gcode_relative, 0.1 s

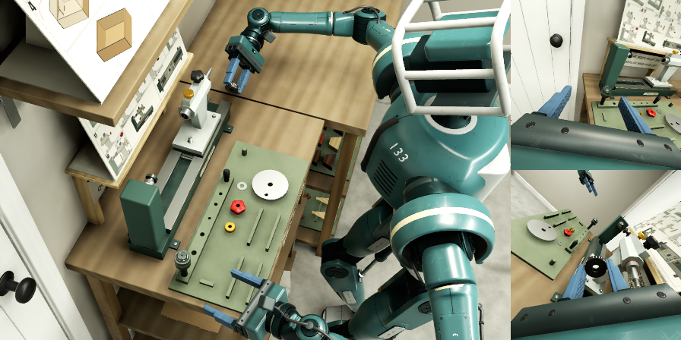R 458 -345 179, 28 92 -26, 57 6 82, 37. L 445 257 197, 83 -49 -26, -51 -86 -1, 86. Base. Camera 406 776 1324, -1 -59 -80, -100 -3 4

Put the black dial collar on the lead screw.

T1 G91 G1 X12.9 Y-16.3 Z9.6 A4.4 B-2.1 C-0.1 S0.4
